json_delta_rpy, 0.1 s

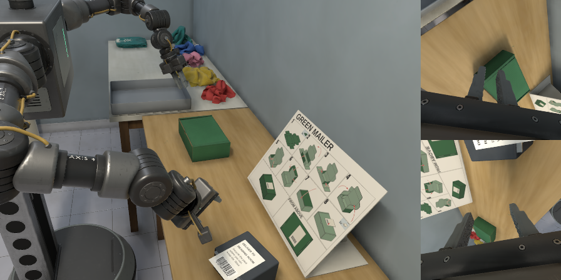R 472 -510 958, 50 48 -72, -73 -22 -65, 63. L 556 231 983, 38 -22 -90, 63 -64 43, 20. Base. Camera 297 -1086 1529, 25 82 -52, 96 -26 5

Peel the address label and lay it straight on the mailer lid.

{"right": {"position": {"x": -2.7, "y": -23.5, "z": -1.9}, "rotation": {"roll": 0.9, "pitch": -1.7, "yaw": 0.4}}}
